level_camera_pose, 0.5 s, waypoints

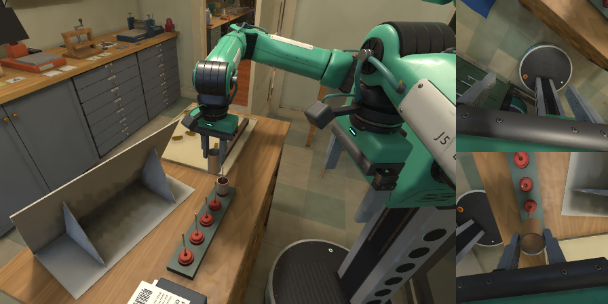R -24 401 518, 1 100 0, -93 1 36, 36. L 204 284 292, 0 100 0, -7 0 100, 110. Base. Camera 614, 2 60 80, 100 -3 0
R494600379501600500407501536036 L551571323500600500493500600110 B500500500

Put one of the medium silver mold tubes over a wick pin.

R495617377500600499407501536000
